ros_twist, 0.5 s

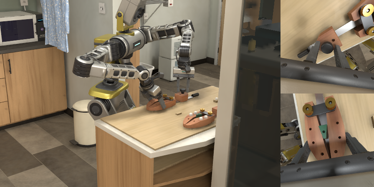R 319 -233 34, 24 44 -87, 88 -48 0, 86. L 407 -73 71, 0 0 -100, -96 -27 0, 38. Base. Camera 897 -1921 712, -35 88 -33, 93 37 1

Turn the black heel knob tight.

right_twist: {linear: {x: 0.000, y: 0.000, z: 0.000}, angular: {x: 0.00, y: 0.00, z: 0.00}}
right_gripper: {position: 0.083}
left_twist: {linear: {x: 0.000, y: -0.001, z: 0.000}, angular: {x: 0.00, y: 0.00, z: 2.17}}
left_gripper: {position: 0.038}
cmd_vel: {linear: {x: 0.000, y: 0.000}, angular: {z: 0.000}}
